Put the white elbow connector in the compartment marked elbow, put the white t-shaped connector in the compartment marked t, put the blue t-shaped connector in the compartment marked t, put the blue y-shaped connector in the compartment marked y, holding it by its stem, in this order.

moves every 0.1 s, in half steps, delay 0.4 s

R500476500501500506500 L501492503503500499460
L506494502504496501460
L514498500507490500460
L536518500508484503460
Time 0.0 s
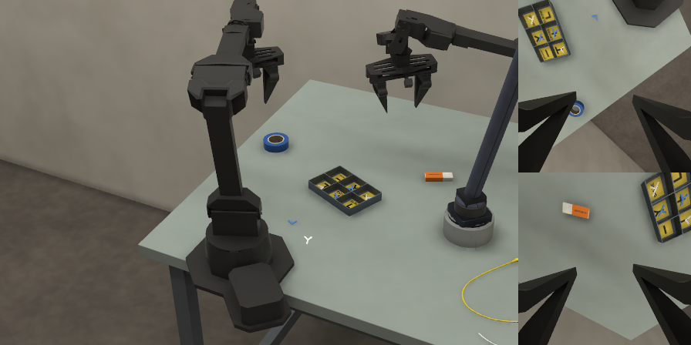C534 R565744669502600499404502472066 L481729652500600499404500472066

L562544501506480502466
L584564501506478502500
L597582500506478502500
L601592501506478502500
L601596501508478503500
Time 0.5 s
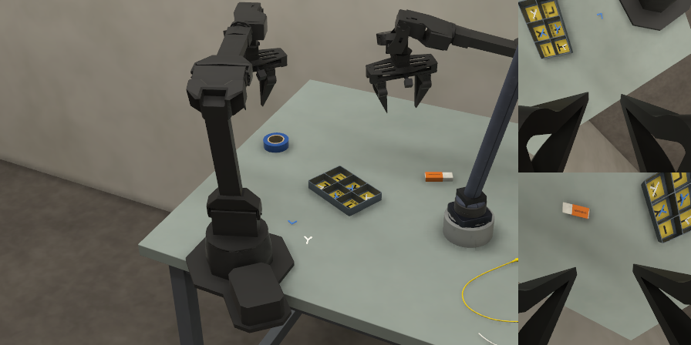C534 R565744669502600499404502472066 L484731652499600500406499465033

L598596501508478503500
L591596501506478502500
L575590500506478502500
L555584501506476502500
L535568502506480502500
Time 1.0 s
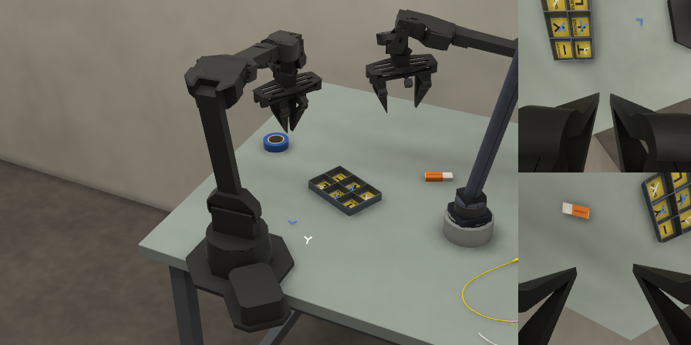C534 R565744669502600499404502472066 L503748652497600503414499448012

L518554502506484502500
L508536503503490502500
L503522502
L503512502
hold
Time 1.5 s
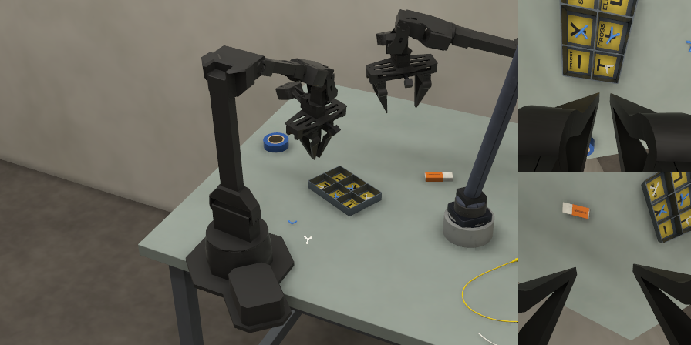C534 R565744669502600499404502472066 L516765652495600506425500434012

hold
hold
hold
hold
hold
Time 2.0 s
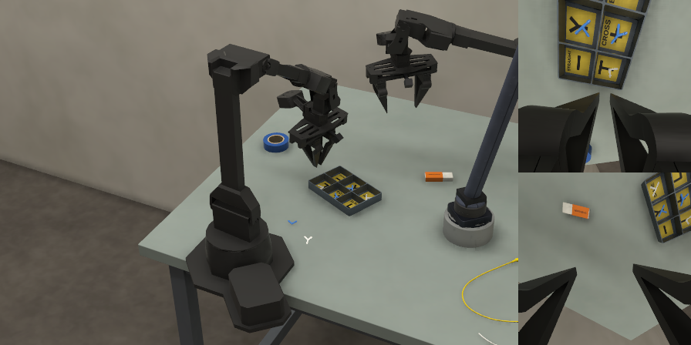C534 R565744669502600499404502472066 L516769652494600506427500432012

L504498493502502497500
L507502486503502495500
L509520480503504495500
L512536479502504494500
L508548484
L506552492
L502542497
L502528501502500501500
